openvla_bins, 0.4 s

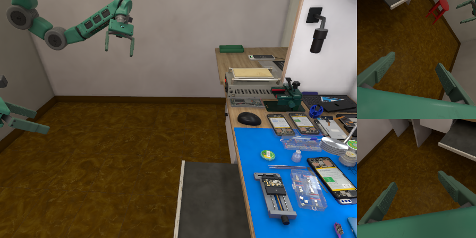R -413 6 636, 52 29 80, 70 39 -60, 104. L -281 -323 1034, -2 98 -18, -90 -10 -43, 104. Base. Camera 552, -4 -83 -55

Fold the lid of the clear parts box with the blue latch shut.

128 128 128 128 128 128 255 128 128 128 128 128 128 255 200 106 125
